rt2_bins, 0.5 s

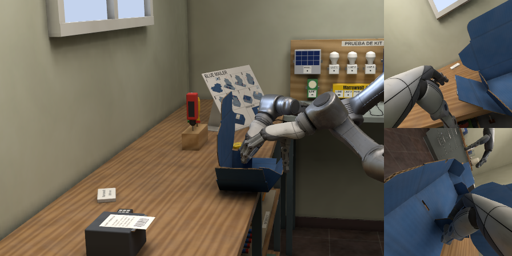R 672 -108 30, 51 1 -86, -1 100 0, 0, tips 18 41 121, 20 55 122, 7 49 66, -11 47 60. L 565 247 134, 32 -13 -94, -94 -19 -30, 104, tips 9 10 133, 25 -112 135, 7 -113 136, -11 -113 132. Base. Camera 423 1776 566, 22 -95 -21, -98 -22 -3

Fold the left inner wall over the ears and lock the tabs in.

0 128 128 128 128 128 128 255 128 128 128 128 128 128 128 128 128 128 128 128 128 110 79 113 127 122 0 128 128 128 128 128 128 128 128 128 128 128 128 128 128 128
